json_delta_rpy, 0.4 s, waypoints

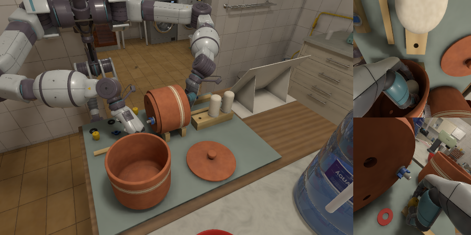R 789 53 35, 1 0 -100, 97 25 1, 9, tips 24 37 133, 27 78 135, 9 54 80. L 776 249 121, 49 -86 -17, 30 -1 95, 42, tips 21 -28 153, 29 -89 154, 6 -90 155. Base. Camera 1372 -52 656, -68 35 -64, 44 90 2

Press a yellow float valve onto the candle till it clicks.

{"right": {"position": {"x": -3.7, "y": 0.4, "z": 38.3}, "rotation": {"roll": 7.5, "pitch": 4.6, "yaw": -3.9}, "grip": 0.00, "thumb": {"thumb_x": 1.9, "thumb_y": 14.6, "thumb_z": -6.2}, "index": {"index_x": 2.9, "index_y": -16.8, "index_z": -8.4}, "middle": {"middle_x": 0.0, "middle_y": 1.0, "middle_z": -1.5}}, "left": {"position": {"x": -0.2, "y": 0.3, "z": 1.1}, "rotation": {"roll": 0.1, "pitch": -0.1, "yaw": 0.0}, "grip": 0.22, "thumb": {"thumb_x": 1.2, "thumb_y": -25.9, "thumb_z": -7.0}, "index": {"index_x": -0.5, "index_y": 20.0, "index_z": -5.0}, "middle": {"middle_x": 0.7, "middle_y": 12.1, "middle_z": -3.8}}, "base": {"forward": -0.2, "left": 0.0, "turn_left": 0.0}}
